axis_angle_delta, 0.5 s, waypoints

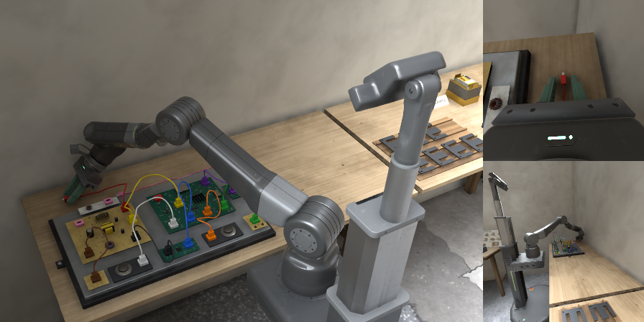R 701 464 19, -1 71 -70, 100 1 0, 30. Base. Camera -741 671 1206, 69 -39 -61, -48 -88 2

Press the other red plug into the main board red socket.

position: 0.0 0.0 0.0; rotation: -0.88 0.45 0.15 0.1; gripper: 0.0
base: 0.0 -0.1 0.0
